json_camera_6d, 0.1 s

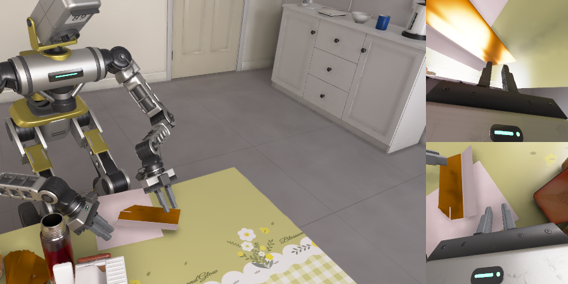R -320 276 1078, 61 68 41, 0 51 -86, 21. L -145 220 1199, 38 92 1, 72 -31 62, 22. Camera 846, 8 -86 -51
{"right": {"position": [-0.320, 0.276, 1.078], "rotation": [0.793, -0.524, -0.311, 0.002, 0.513, -0.858], "gripper": 0.021}, "left": {"position": [-0.145, 0.220, 1.199], "rotation": [-0.580, 0.229, 0.782, 0.720, -0.306, 0.623], "gripper": 0.022}}

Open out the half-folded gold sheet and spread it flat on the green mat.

{"right": {"position": [-0.320, 0.280, 1.080], "rotation": [0.792, -0.525, -0.311, 0.002, 0.513, -0.859], "gripper": 0.021}, "left": {"position": [-0.145, 0.224, 1.201], "rotation": [-0.578, 0.230, 0.783, 0.721, -0.305, 0.622], "gripper": 0.022}}
